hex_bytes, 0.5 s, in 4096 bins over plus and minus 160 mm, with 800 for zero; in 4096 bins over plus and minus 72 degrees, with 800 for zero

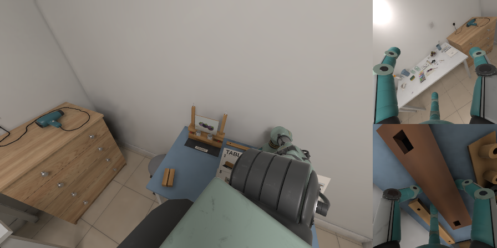R 498 772 492, 0 100 0, -99 0 -13, 61, tips 0 -33 146, 43 27 147, -28 14 145. L -540 124 -395, -76 30 57, 61 4 79, 142, tips 0 82 147, 71 -41 147, -71 -41 147. Base. Head -48 43. Camera 793, 0 68 73, 100 0 0

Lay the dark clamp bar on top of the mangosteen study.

7FE80663A800800800B068008008007F680E8048077C07F27FF8007FB800800800000800800800800800800800800800800800800800800
